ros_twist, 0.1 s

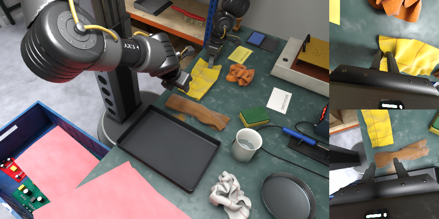R 358 -134 143, 0 47 -88, 100 0 0, 51. L 351 170 15, 1 -13 -99, 11 -98 13, 18. Base. Camera 637 -634 741, -35 51 -79, 83 56 0

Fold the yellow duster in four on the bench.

right_twist: {linear: {x: 0.000, y: 0.000, z: 0.000}, angular: {x: 0.00, y: 0.00, z: 0.00}}
right_gripper: {position: 0.051}
left_twist: {linear: {x: -0.003, y: 0.019, z: 0.013}, angular: {x: -0.24, y: -0.03, z: 0.00}}
left_gripper: {position: 0.023}
cmd_vel: {linear: {x: 0.000, y: 0.000}, angular: {z: 0.00}}
